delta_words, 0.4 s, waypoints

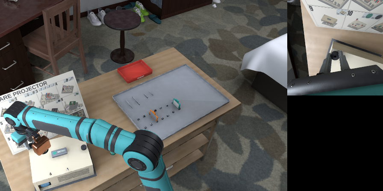R -464 1099 719, 0 100 0, 59 0 80, 23. Camera 1216, 4 72 70, 100 -6 0

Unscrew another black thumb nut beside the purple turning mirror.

R right 0 cw 47 open 17
